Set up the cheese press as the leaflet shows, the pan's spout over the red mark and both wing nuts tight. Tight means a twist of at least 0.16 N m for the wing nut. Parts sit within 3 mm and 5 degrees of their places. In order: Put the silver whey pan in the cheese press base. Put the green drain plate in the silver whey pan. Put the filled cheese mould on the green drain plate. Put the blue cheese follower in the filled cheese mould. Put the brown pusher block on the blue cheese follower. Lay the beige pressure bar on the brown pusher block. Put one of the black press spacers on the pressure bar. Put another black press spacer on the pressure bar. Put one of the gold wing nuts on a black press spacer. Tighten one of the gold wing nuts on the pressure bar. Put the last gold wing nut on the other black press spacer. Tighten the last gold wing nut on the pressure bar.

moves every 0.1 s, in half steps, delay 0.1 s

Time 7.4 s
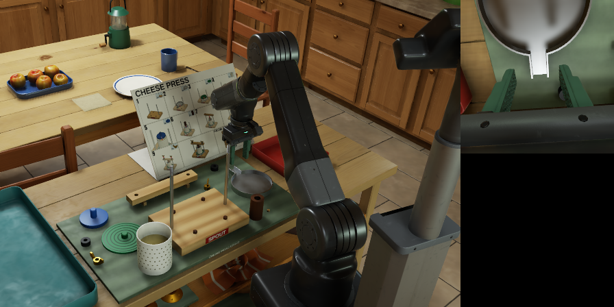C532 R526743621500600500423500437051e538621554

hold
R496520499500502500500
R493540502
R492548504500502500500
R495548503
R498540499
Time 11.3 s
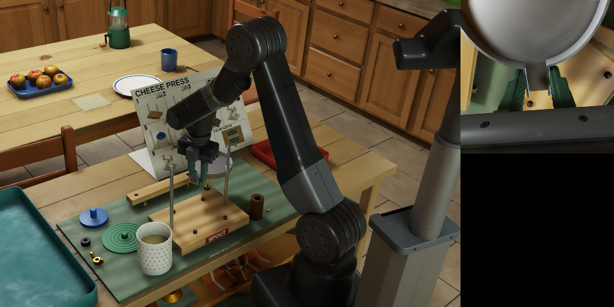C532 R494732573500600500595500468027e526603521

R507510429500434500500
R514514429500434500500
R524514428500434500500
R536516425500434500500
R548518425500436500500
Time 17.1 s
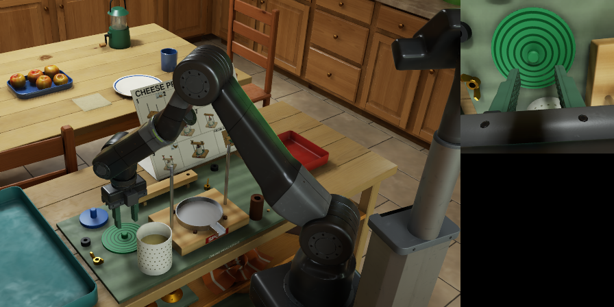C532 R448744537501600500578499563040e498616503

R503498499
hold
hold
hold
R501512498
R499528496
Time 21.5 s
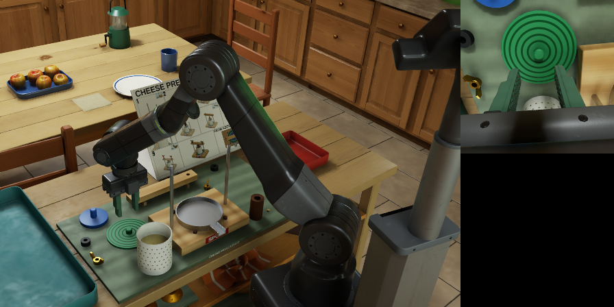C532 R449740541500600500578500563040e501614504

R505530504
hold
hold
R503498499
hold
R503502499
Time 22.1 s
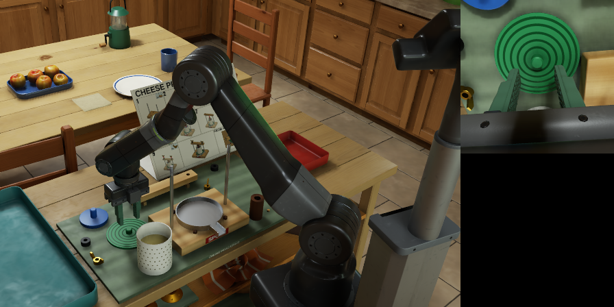C532 R449744541500600500578500563040e499616505

R502514501
R502530501
R502536501
R503534499
R503530499
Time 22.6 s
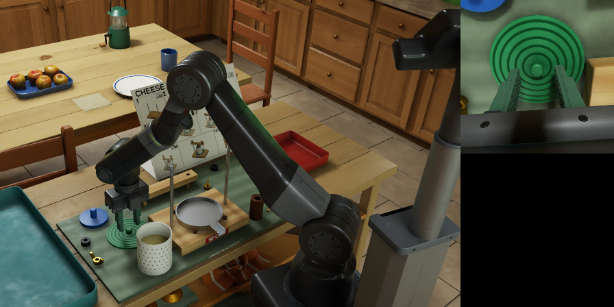C532 R449752541500600500578500563040e495620507

R503522499
R503510499
hold
hold
hold
R502498501502500501460
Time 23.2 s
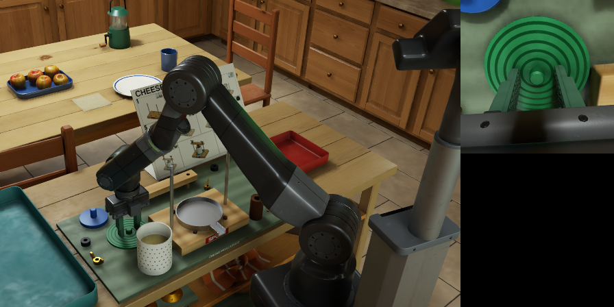C532 R449755541500600500578500563040e494622507

hold
R503498499500500500500
hold
hold
hold
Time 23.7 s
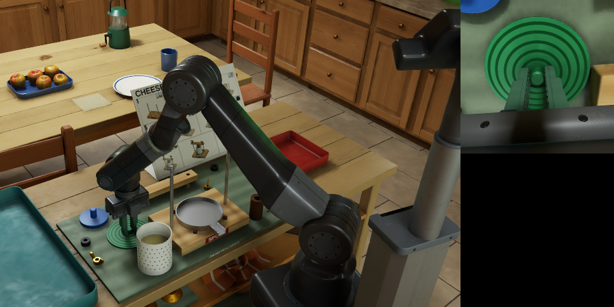C532 R449755541500600500578500563017e494622507

hold
R503482499
R503456499
R506428506
R510408514
R523404526
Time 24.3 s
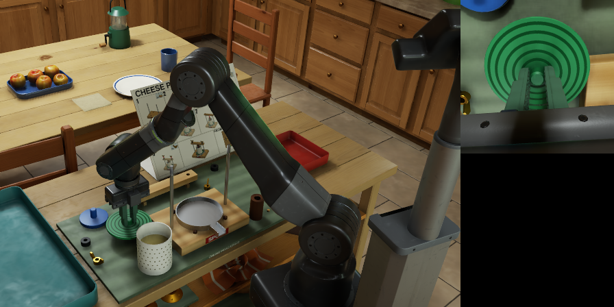C532 R450741543500600500578500563017e501614506

R536412540
R550430553
R565448562
R578470558
R589490551
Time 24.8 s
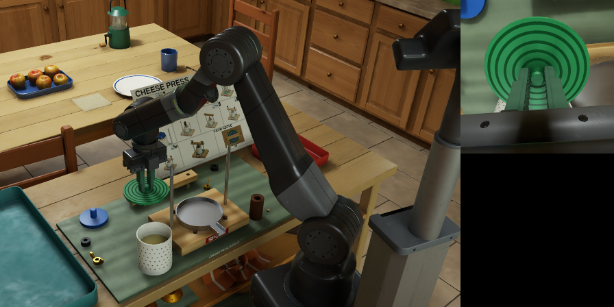C532 R465725557500600500578500563017e515604510

R596508534
R598524514
R597536492
R589542475
R577540469
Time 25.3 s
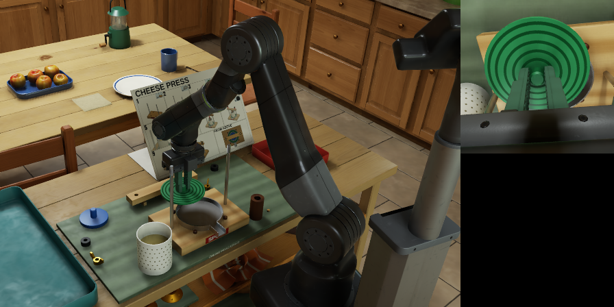C532 R490732559500600500578500563017e524600513

R557532472
R533518481
R513506492
R505500497
hold
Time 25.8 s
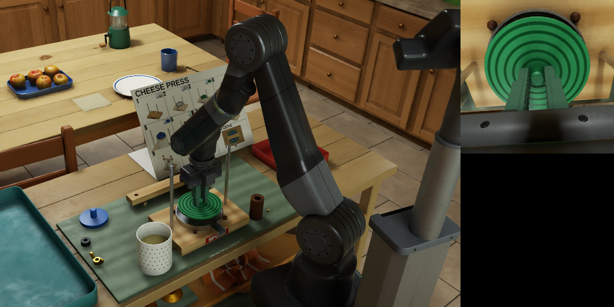C532 R498737555500600500578500563017e525600514

hold
R500508500
R500522500
R500530500
R503528499
R503522499
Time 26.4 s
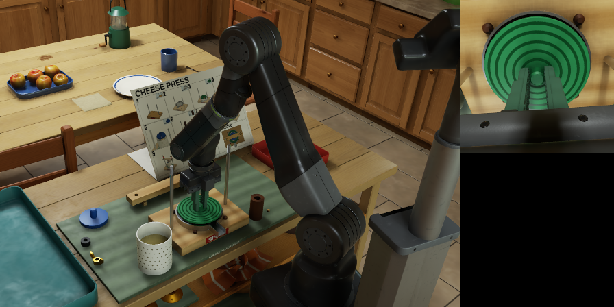C532 R498743555500600500578500563017e521603516

R503518499
R501512498
hold
R503500499
hold
R503500499500500500519
hold
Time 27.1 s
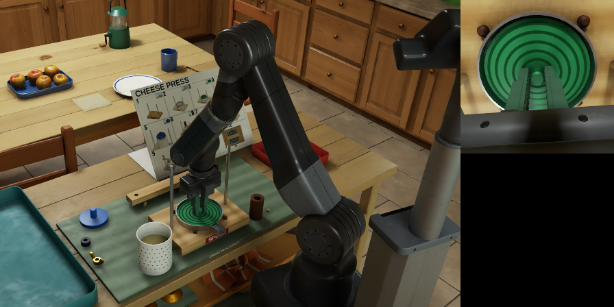C532 R498746555500600500578500563017e520605518

hold
hold
hold
hold
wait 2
R503476497
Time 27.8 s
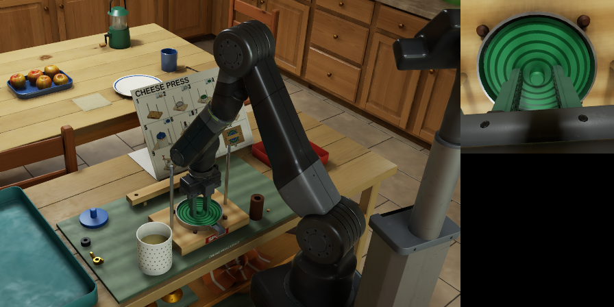C532 R498746555500600500578500563036e519605518

R509454492500500500540
R523440472500500500540
R538436453500500500540
R536434438500500500540
R526436431500500500540
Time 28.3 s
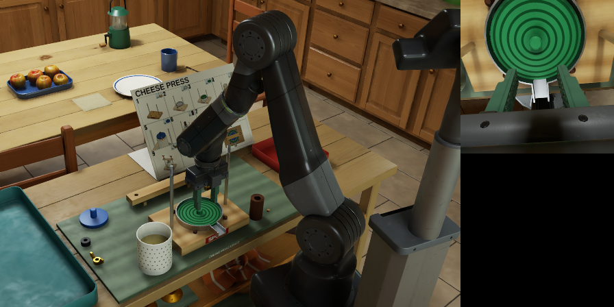C532 R504731546500600500578500563068e533594505

R500442427500500500540
R475452425500500500534
R450468430
R432482437
R422494440
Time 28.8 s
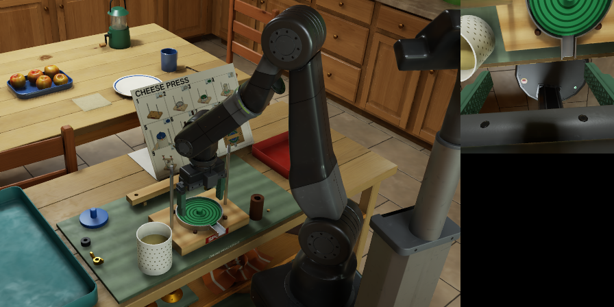C532 R495719527500600501578499563110e540588491

R422502442
R420510448
R419514456
R434516471
R453512483
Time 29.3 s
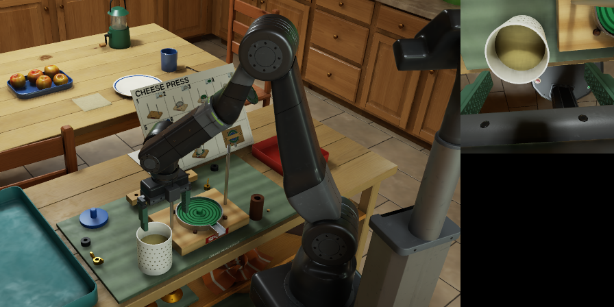C532 R474722514501600501578499563110e527593487

R477506493
R494500498
hold
hold
R502522501
